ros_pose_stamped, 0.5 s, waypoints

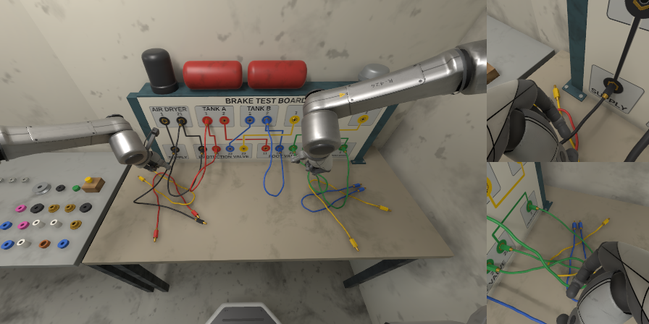R 554 -199 243, 43 35 -83, 0 -92 -39, 12, tips 16 31 123, 18 71 124, 7 47 80, -11 44 71. L 638 307 137, 21 -46 -86, -51 -81 31, 6, tips 17 -35 122, 18 -67 124, 7 -47 80, -11 -43 71. Base. Head -1 47. Camera 136 0 705, 68 -1 -73, -1 -100 0
right_pose: {position: {x: 0.5542, y: -0.1992, z: 0.2430}, orientation: {x: -0.955, y: 0.044, z: -0.218, w: 0.196}}
right_gripper: {position: 0.0116}
right_thumb: {thumb_x: 0.0164, thumb_y: 0.0310, thumb_z: 0.1227}
right_index: {index_x: 0.0178, index_y: 0.0706, index_z: 0.1238}
right_middle: {middle_x: 0.0071, middle_y: 0.0470, middle_z: 0.0801}
right_ring: {ring_x: -0.0108, ring_y: 0.0435, ring_z: 0.0713}
left_pose: {position: {x: 0.6376, y: 0.3073, z: 0.1367}, orientation: {x: 0.936, y: -0.235, z: 0.161, w: 0.205}}
left_gripper: {position: 0.0058}
left_thumb: {thumb_x: 0.0171, thumb_y: -0.0350, thumb_z: 0.1223}
left_index: {index_x: 0.0182, index_y: -0.0668, index_z: 0.1238}
left_middle: {middle_x: 0.0072, middle_y: -0.0471, middle_z: 0.0805}
left_ring: {ring_x: -0.0108, ring_y: -0.0434, ring_z: 0.0712}
base: {forward: 0.0000, left: 0.0000, turn_left: 0.000}
head: {pan: -0.011, tilt: 0.821}

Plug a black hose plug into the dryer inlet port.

right_pose: {position: {x: 0.5547, y: -0.1994, z: 0.2427}, orientation: {x: -0.955, y: 0.044, z: -0.218, w: 0.196}}
right_gripper: {position: 0.0117}
right_thumb: {thumb_x: 0.0168, thumb_y: 0.0309, thumb_z: 0.1227}
right_index: {index_x: 0.0183, index_y: 0.0707, index_z: 0.1239}
right_middle: {middle_x: 0.0070, middle_y: 0.0471, middle_z: 0.0803}
right_ring: {ring_x: -0.0109, ring_y: 0.0433, ring_z: 0.0706}
left_pose: {position: {x: 0.5617, y: 0.2829, z: 0.1232}, orientation: {x: 0.833, y: -0.505, z: 0.129, w: 0.188}}
left_gripper: {position: 0.0061}
left_thumb: {thumb_x: 0.0172, thumb_y: -0.0343, thumb_z: 0.1229}
left_index: {index_x: 0.0183, index_y: -0.0673, index_z: 0.1240}
left_middle: {middle_x: 0.0071, middle_y: -0.0471, middle_z: 0.0806}
left_ring: {ring_x: -0.0108, ring_y: -0.0432, ring_z: 0.0721}
base: {forward: 0.0002, left: 0.0001, turn_left: 0.000}
